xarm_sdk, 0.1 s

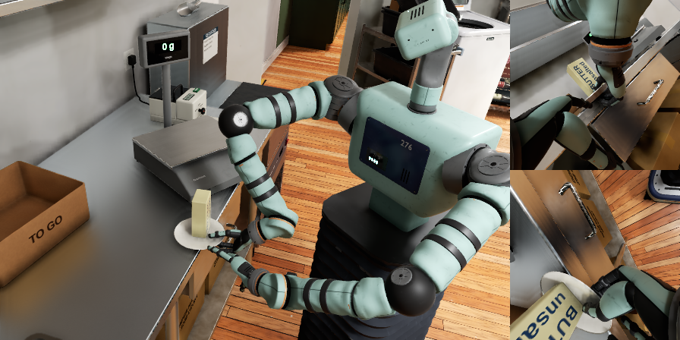R 441 -241 905, 81 -59 7, 5 -4 -100, 8, tips 13 30 104, 18 49 106, 4 50 106. L 445 -136 866, 5 -57 -82, -26 79 -56, 81, tips 13 11 103, 19 -99 100, 3 -126 89. Camera 915 535 1701, -52 -67 -53, -82 57 8
right.set_servo_cartesian([440.9, -240.6, 904.5, -86.1, -0.1, -126.2])
right.set_gripper_position(82)
right.move_thumb(12.5, 29.6, 104.5)
right.move_index(18.0, 49.4, 105.9)
right.move_middle(3.8, 50.4, 105.6)
left.set_servo_cartesian([445.0, -136.2, 866.4, -145.7, -6.2, -166.0])
left.set_gripper_position(850)
left.move_thumb(12.8, 10.7, 103.1)
left.move_index(18.8, -98.7, 99.8)
left.move_middle(3.1, -125.8, 88.7)

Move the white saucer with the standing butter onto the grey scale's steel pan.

right.set_servo_cartesian([440.8, -240.5, 905.0, -86.1, -0.2, -126.2])
right.set_gripper_position(59)
right.move_thumb(13.5, 29.6, 104.5)
right.move_index(18.0, 46.4, 105.9)
right.move_middle(3.8, 49.4, 105.6)
left.set_servo_cartesian([447.6, -145.5, 865.8, -145.7, -6.1, -165.9])
left.move_thumb(12.7, 10.3, 103.3)
left.move_index(18.8, -99.0, 100.3)
